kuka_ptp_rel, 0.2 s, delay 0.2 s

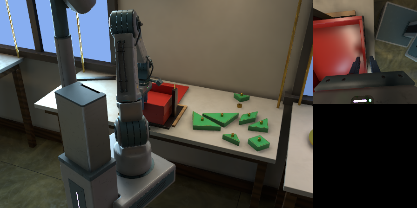R joints -53 18 -20 125 9 38 -81, 378 233 106, 1 0 -100, -95 -32 -1, 28. Torso joints 419. Base. Camera -669 -735 939, 66 56 -50, 65 -76 0

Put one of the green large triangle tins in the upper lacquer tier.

PTP_REL {A1 -0.33, A2 -1.40, A3 -0.30, A4 -0.43, A5 -0.90, A6 1.69, A7 0.78}
GRIP(27.8)
